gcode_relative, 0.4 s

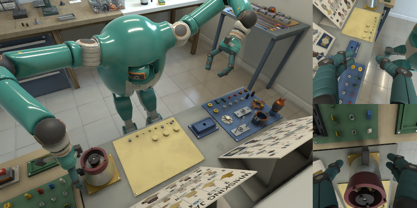R 480 -412 80, 0 0 -100, -100 3 0, 104, tips 0 -61 146, 12 60 146, -12 60 147. L 379 241 237, 17 -63 -76, -97 -26 1, 50, tips 0 34 146, 12 -33 147, -12 -33 147. Base. Camera 849 -295 709, -61 32 -72, 46 89 1

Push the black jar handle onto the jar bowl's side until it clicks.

T1 G91 G1 X2.5 Y9.0 Z-0.1 A0.0 B0.0 C-1.6 S104.4
T2 G91 G1 X-0.1 Y0.5 Z0.2 A0.0 B0.0 C0.0 S49.9
